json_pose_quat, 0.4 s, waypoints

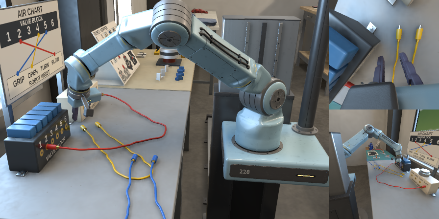R 113 -601 83, -20 -25 -95, -79 62 0, 32. Camera 1095 -186 524, -92 -11 -38, -12 99 0
{"arm": {"position": [0.113, -0.601, 0.083], "rotation": [0.146, 0.432, -0.887, 0.072], "gripper": 0.032}}

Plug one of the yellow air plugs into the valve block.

{"arm": {"position": [0.079, -0.602, 0.061], "rotation": [0.151, 0.347, -0.924, 0.058], "gripper": 0.035}}
